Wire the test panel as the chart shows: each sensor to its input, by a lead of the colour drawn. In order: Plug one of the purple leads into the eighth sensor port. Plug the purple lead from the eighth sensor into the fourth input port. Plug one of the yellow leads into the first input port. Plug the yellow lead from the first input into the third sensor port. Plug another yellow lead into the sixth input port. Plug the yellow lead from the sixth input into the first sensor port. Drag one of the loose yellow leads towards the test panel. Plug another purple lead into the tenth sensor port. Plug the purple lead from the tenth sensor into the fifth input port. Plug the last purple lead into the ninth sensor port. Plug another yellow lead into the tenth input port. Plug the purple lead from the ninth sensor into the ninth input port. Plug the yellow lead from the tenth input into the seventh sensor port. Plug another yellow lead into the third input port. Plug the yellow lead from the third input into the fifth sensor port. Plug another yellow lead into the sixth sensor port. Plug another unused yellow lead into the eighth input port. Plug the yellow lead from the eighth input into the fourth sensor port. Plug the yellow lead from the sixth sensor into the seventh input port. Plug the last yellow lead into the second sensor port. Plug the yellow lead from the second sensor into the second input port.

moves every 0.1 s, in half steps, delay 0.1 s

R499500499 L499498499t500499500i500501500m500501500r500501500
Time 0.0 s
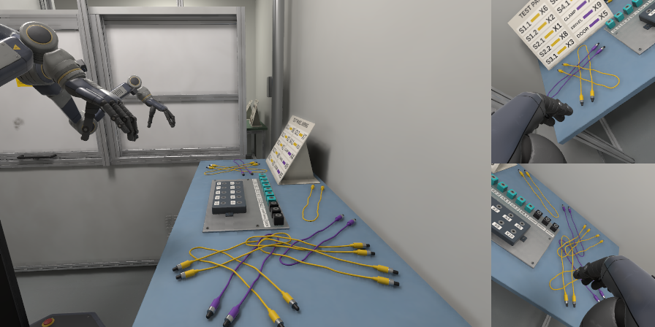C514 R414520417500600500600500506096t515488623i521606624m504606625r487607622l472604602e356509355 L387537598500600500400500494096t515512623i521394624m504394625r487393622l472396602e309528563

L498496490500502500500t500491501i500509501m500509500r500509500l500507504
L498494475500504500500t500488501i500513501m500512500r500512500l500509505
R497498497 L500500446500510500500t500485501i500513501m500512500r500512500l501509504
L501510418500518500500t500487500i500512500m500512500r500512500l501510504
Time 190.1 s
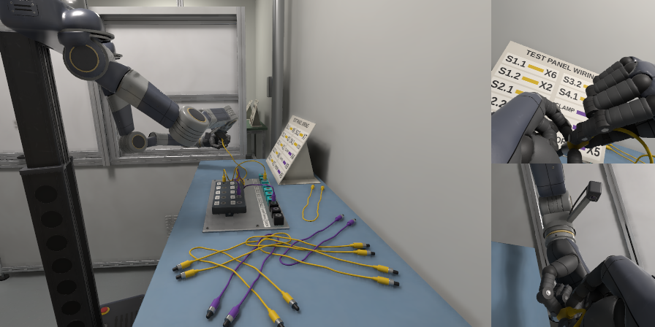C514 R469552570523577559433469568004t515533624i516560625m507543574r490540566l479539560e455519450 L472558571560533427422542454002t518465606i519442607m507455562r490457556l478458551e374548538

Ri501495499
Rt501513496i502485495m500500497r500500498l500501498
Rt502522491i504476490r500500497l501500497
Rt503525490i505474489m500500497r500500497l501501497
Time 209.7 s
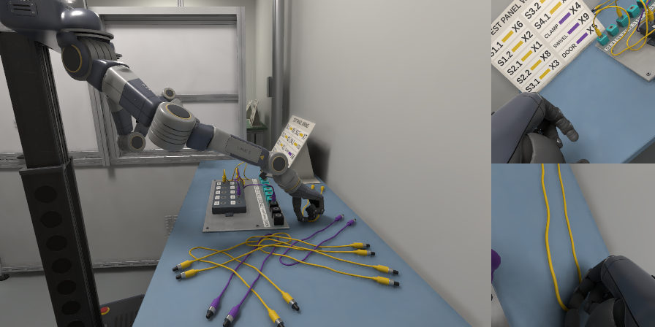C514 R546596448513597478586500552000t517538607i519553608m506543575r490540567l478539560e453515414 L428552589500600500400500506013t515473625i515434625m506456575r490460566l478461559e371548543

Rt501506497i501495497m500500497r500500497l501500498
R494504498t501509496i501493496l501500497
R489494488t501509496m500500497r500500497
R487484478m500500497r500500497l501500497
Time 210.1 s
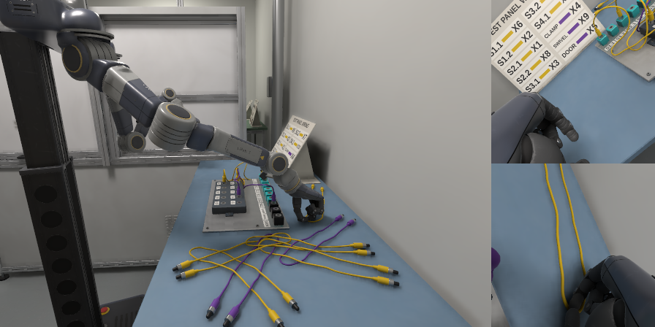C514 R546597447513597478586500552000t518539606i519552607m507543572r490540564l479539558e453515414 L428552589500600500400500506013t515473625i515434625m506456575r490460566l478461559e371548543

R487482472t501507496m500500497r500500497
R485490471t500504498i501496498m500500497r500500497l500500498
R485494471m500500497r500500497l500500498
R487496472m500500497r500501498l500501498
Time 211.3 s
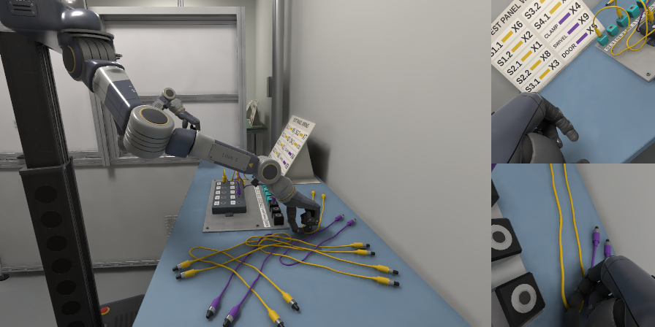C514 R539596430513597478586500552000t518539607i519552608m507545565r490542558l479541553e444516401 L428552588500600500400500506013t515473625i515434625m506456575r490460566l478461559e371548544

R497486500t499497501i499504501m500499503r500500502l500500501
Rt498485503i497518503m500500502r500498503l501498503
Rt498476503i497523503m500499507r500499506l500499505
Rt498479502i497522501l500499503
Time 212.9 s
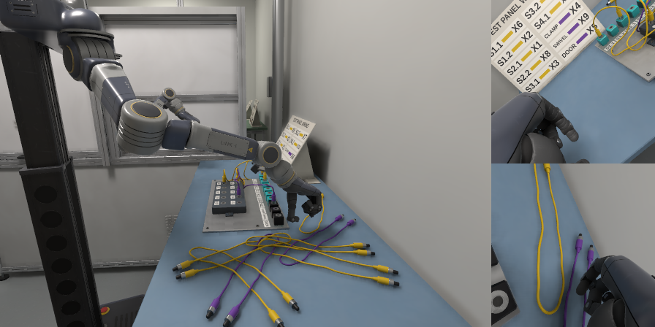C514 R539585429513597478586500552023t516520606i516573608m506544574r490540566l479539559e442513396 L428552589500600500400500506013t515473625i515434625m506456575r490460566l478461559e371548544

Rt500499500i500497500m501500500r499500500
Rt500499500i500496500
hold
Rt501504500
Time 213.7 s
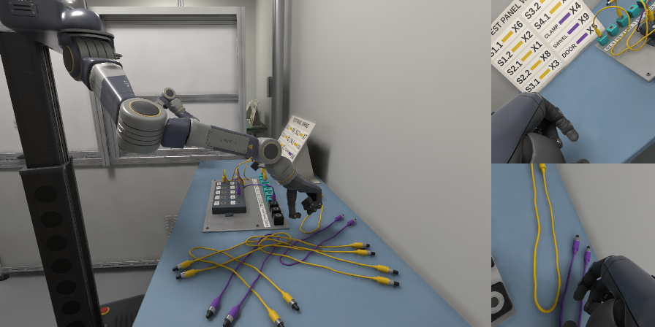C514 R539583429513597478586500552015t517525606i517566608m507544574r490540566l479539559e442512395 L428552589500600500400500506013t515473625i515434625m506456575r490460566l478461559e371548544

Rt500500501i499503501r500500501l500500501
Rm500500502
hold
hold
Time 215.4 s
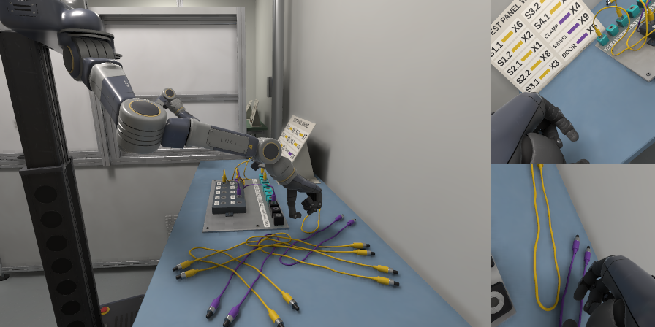C514 R539583429513597478586500552013t517527606i517567608m506544574r490540566l479539559e442512395 L428552589500600500400500506013t515473625i515434625m506456575r490460566l478461559e371548544

hold
hold
hold
hold
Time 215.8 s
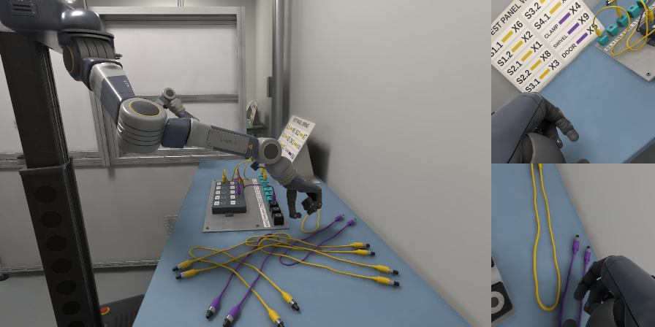C514 R539583429513597478586500552013t517527606i517567608m506544574r490540566l479539559e442512395 L428552589500600500400500506013t515473625i515434625m506456575r490460566l478461559e371548544

hold
hold
hold
hold
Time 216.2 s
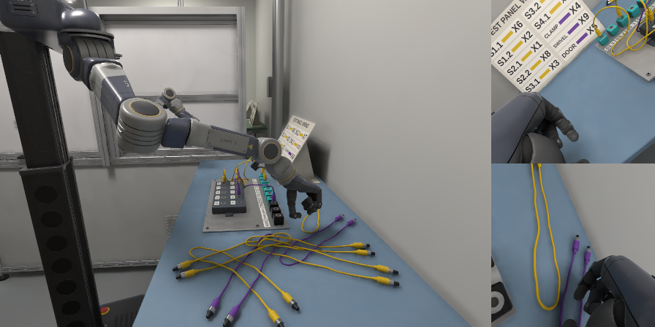C514 R539583429513597478586500552013t517527606i517567608m506544574r490540566l479539559e442512395 L428552589500600500400500506013t515473625i515434625m506456575r490460566l478461559e371548544

hold
hold
hold
hold
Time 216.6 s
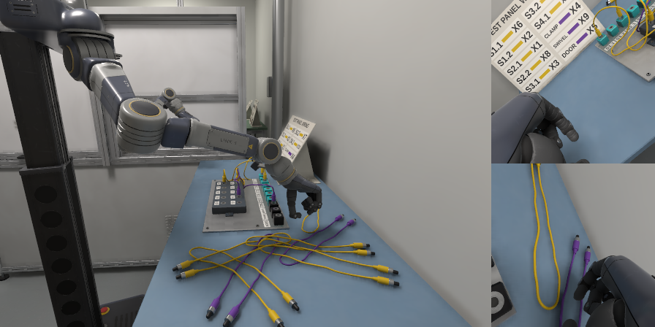C514 R539583429513597478586500552013t517527606i517567608m506544574r490540566l479539559e442512395 L428552589500600500400500506013t515473625i515434625m506456575r490460566l478461559e371548544

hold
hold
hold
hold
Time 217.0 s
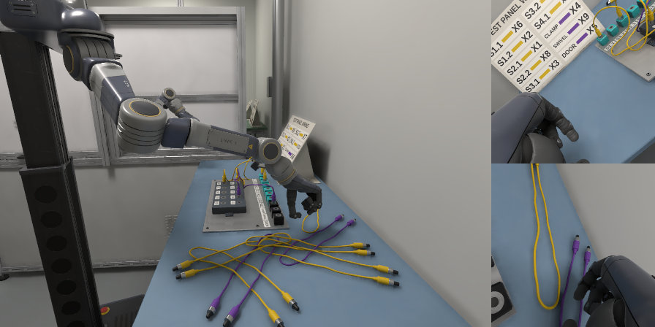C514 R539583429513597478586500552013t517527606i517567608m506544574r490540566l479539559e442512395 L428552589500600500400500506013t515473625i515434625m506456575r490460566l478461559e371548544

hold
hold
hold
R490484505
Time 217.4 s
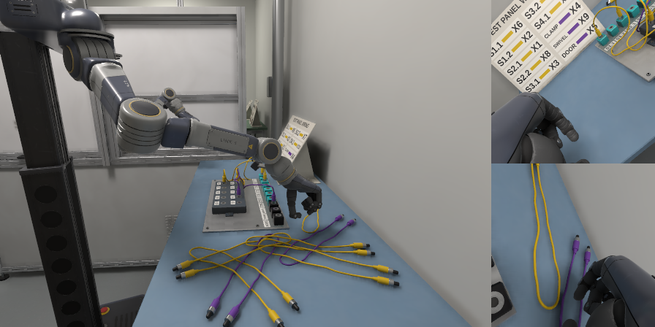C514 R539583429513597478586500552013t517527606i517567608m506544574r490540566l479539559e442512395 L428552589500600500400500506013t515473625i515434625m506456575r490460566l478461559e371548544

R479468508501498501500t500503499i500497499m500500499r500500499e490486481
R457448515504494501500t500502500i500498500m499500500r499500500e479482466
R438434525507490504500t500503499i500498499e465482458
R423424530512488508500t501500501i500500501m500500501r500500501e459480456
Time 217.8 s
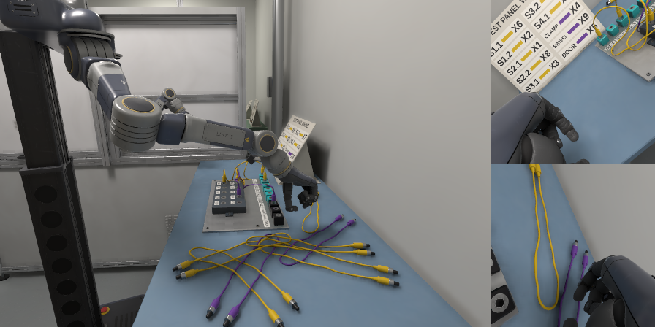C514 R534577431513597480584500554011t517529606i518565607m506543574r490540566l479539559e439510391 L429552589500600500400500506013t515473625i515434625m506456575r490460566l478461559e371548544

R413418535513486509500t500501500i500498500m501500500r501500500e458478457
R407420538512484511500t501504498i501495498m500500497r500500497l501501498e459476461
R407422538512482511500t500499500i500499500m500501500r499500500l501500500e463476467
R405424538513484512500t500499501i500502501m500500501r500500501l500500501e464478471
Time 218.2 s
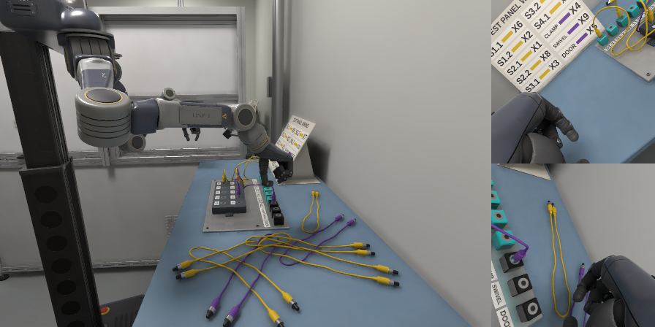C514 R519562438510599488579499561009t517530606i518564607m506543574r490540566l479539559e429505381 L428552588500600500400500506013t515473625i515434625m506456575r490460566l478461559e371548543

R403426540511486512500t500498501e469478475
R410434538509486511500e475480480
R419446535508490509500e479482484
R428460530505494507500
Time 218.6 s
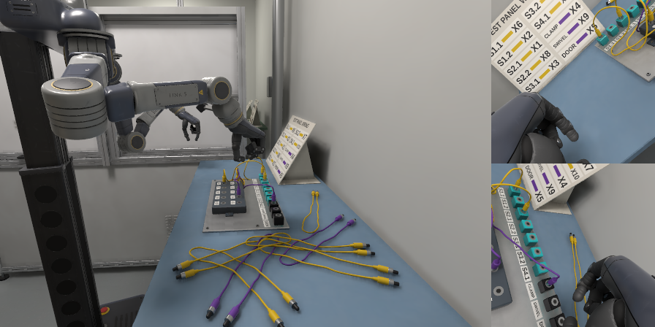C514 R496545448503600498571499570009t518530606i518565608m506543574r490540566l478539560e421501375 L428552589500600500400500506013t515473625i515434625m506456575r490460566l478461559e371548543

R441472525503496503500
R459482517
R474492512
R486496507
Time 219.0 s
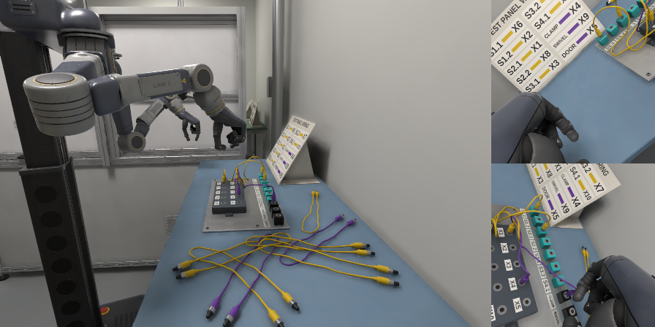C514 R483538453501600500569499573009t518530606i518565608m506543574r490540566l478539560e417499373 L428552589500600500400500506013t515473625i515434625m506456575r490460566l478461559e371548543

hold
hold
hold
B502494500
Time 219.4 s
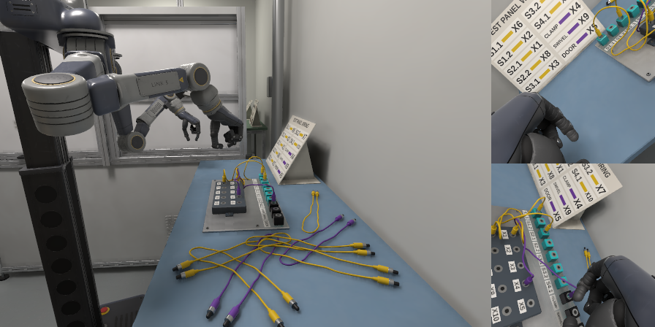C514 R482538454500600500569500573009t518530606i518565608m506543574r490540566l478539560e417499373 L428552589500600500400500506013t515473625i515434625m506456575r490460566l478461559e371548543

B505482500
B508470500
B510460500
B513452500
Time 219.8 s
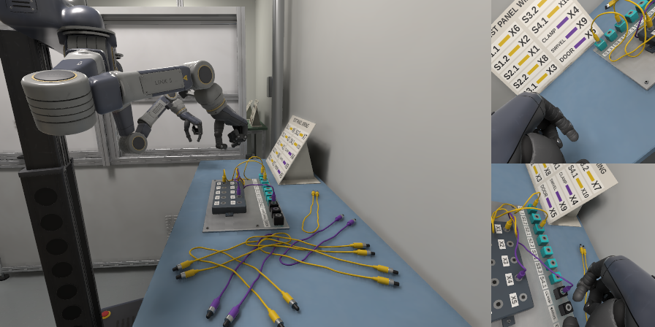C514 R487537447501600500569500573009t518530606i518565608m506543574r490540566l478539560e422499367 L433553582500600500400500506013t515473625i515434625m506456575r490460566l478461559e375548538

B515446501
B515443501
B515443501
B514447500
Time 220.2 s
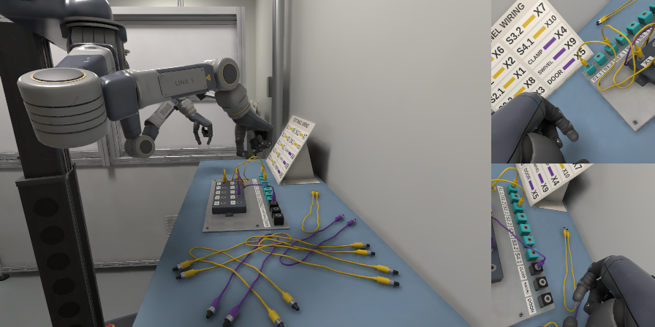C514 R503538426500600500569500573009t518530606i518565608m506543574r490540566l478539560e436499348 L449552561500600500400500505013t515473625i515434625m506456575r490460566l478461559e389548518

B512453500
B510461500
B508471500
B505483500
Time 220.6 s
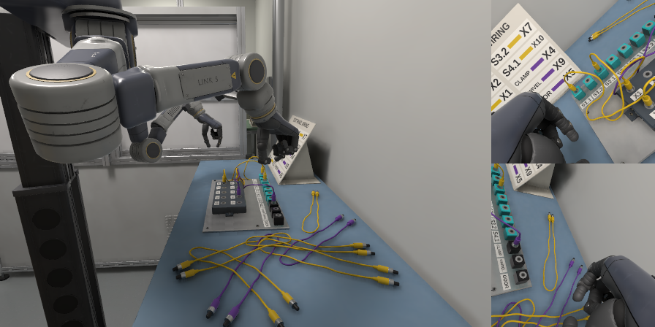C514 R514538410500600501569499573009t518530606i518565608m506543574r490540566l478539560e449499331 L460552545500600501400500505013t515473625i515434625m506456575r490460566l478461559e402548501

hold
hold
hold
hold
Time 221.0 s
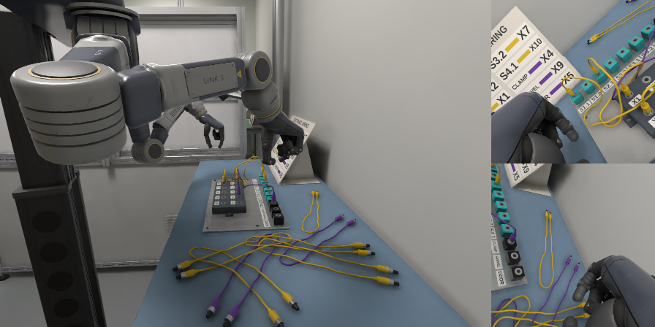C514 R516538408501600500568500573009t518530606i518565608m506543574r490540566l478539560e452499327 L462552543500600500400500505013t515473625i515434625m506456575r490460566l478461559e405548497

hold
hold
hold
hold
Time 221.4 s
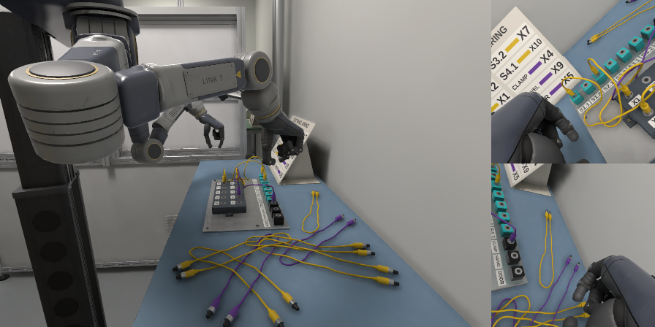C514 R516538407500600500569500573009t518530606i518565608m506543574r490540566l478539560e452499327 L463552542500600500400500505013t515473625i515434625m506456575r490460566l478461559e405548497

hold
R496500502 L496502502
R497512500e501512501 L497512500e500512500
R499528499e503530500 L499528499e501530501
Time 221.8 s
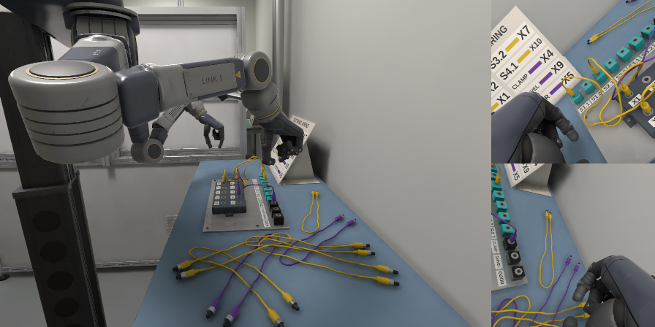C514 R516538408501600500569500573009t518530606i518565608m506543574r490540566l478539560e452499327 L462553543500600500400500505013t515473625i515434625m506456575r490460566l478461559e405548497

R499542499e501542501 L499542499e500542500
R499546501e501546501 L499548501e499544499
R499544501e501544501 L499546501e499542499
R496536502e503540500 L497536500e503540503
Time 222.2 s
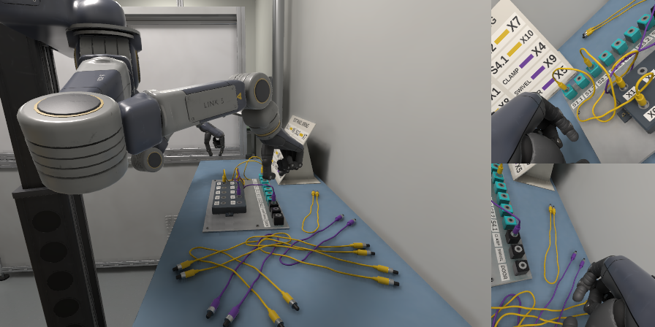C514 R516547408500600500569500573009t518530606i518565608m506543574r490540566l478539560e451508327 L462561542500600500400500505013t515473625i515434625m506456575r490460566l478461559e404556497

R496522502e503528500 L497520500e507530504
R497506500
hold
hold
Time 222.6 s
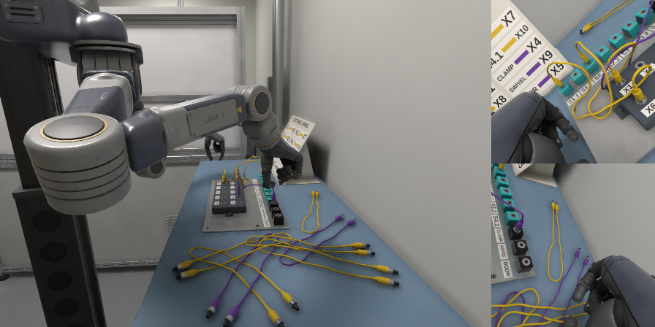C514 R516552408500600500569500573009t518530606i518565608m506543574r490540566l478539560e452514327 L463566542500600500400500505013t515473625i515434625m506456575r490460566l478461559e405562497

L497502500
hold
R503502503
R515504510499498499500
R531508522496490496500
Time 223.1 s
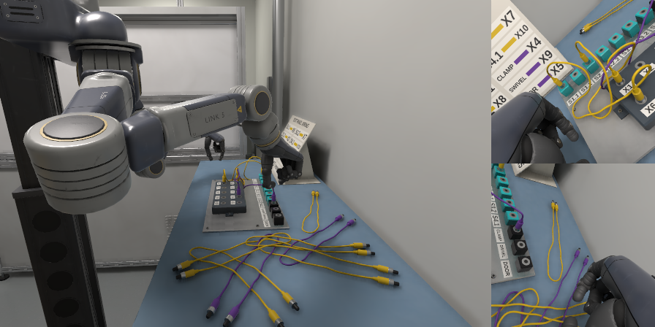C514 R516552408500600500569500573009t518530606i518565608m506543574r490540566l478539560e452514327 L462566542500600500400500505013t515473625i515434625m506456575r490460566l478461559e405562497

R553514536492480491500
R572520545489474485500e577496536
R581524550487468481500e581494545
R584528553487462478500e575498551
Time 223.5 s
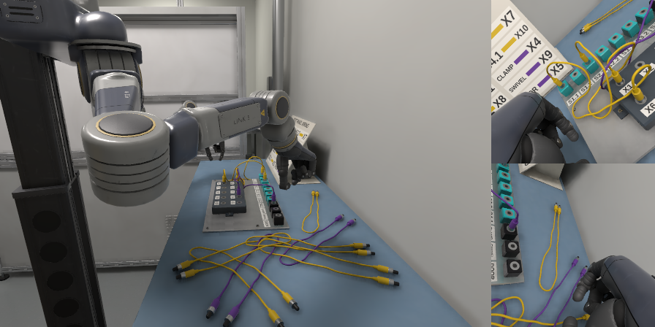C514 R528556415507600495558500581009t518530606i518565608m506543574r490540566l478539560e465513333 L462567542500600500400500505013t515473625i515434625m506456575r490460566l478461559e405562497

R583528552489460477500e567502554
R581530550491462476500e559508557
R581532550493462475500e553512560
R584536550496462475500e548518566
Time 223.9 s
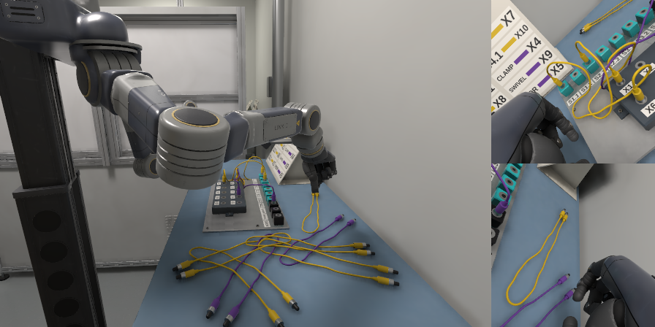C514 R548562426525597491533500595009t518530606i518565608m506543574r490540566l478539560e481513345 L463567542500600500400500505013t515473625i515434625m506456575r490460566l478461559e405562497

R585540549496464475500e543524572
R582544546497466476500e537528578
R575544542500470479500e532528582
R562544536502478483500
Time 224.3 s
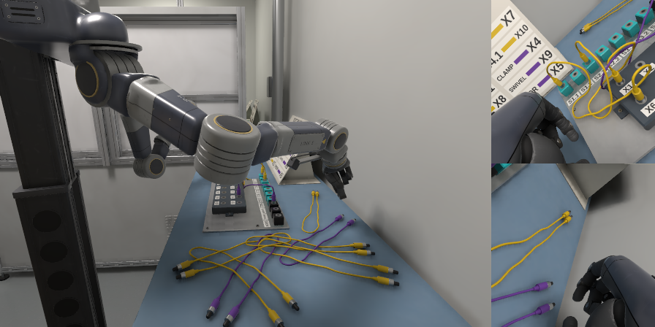C514 R568571437542590497505501600009t518530606i518565608m506543574r490540566l478539560e490518361 L463567542500600500400500505013t515473625i515434625m506456575r490460566l478461559e405562497

R546544527501486490500
R531540517500494494500
R515528508
R503518503
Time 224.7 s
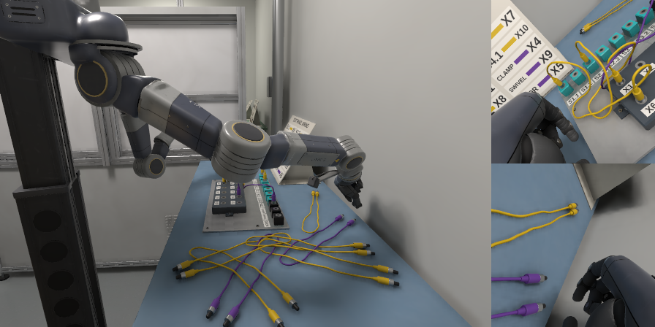C514 R579580444549587503494500600009t518530606i518565608m506543574r490540566l478539560e494522376 L463567543500600500400500505013t515473625i515434625m506456575r490460566l478461559e405562497

R500506500501500499500
hold
hold
R503510503t499496500i499503500
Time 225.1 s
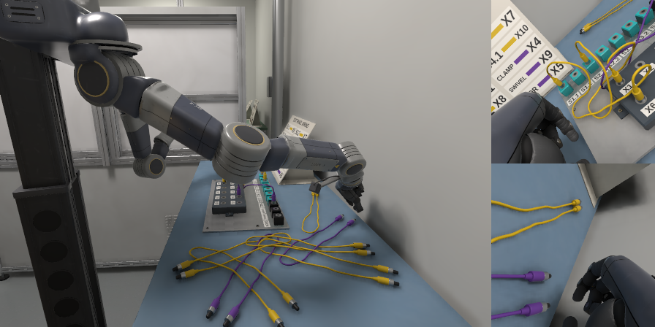C514 R580583444550587503494500600009t518530606i518565608m506543574r490540566l478539560e494523378 L462567542500600500400500505013t515473625i515434625m506456575r490460566l478461559e405562497

R507522507t499495501i499504500
R505534507
R500540503t500498500
R497538500
